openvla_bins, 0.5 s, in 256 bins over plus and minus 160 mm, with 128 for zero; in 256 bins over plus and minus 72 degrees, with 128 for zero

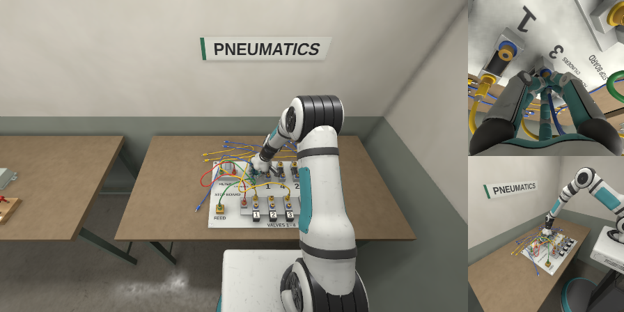R 112 91 1034, -22 57 79, -96 -28 -7, 6, tips 0 -5 141, 9 -1 144, 10 10 144, -10 10 144, -9 -1 144. Base. Camera 933, 0 -64 -77

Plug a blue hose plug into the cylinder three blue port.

129 123 124 128 128 128 36 128 118 139 140 124 150 137 139 149 120 138 149 115 125 150 128 128 128
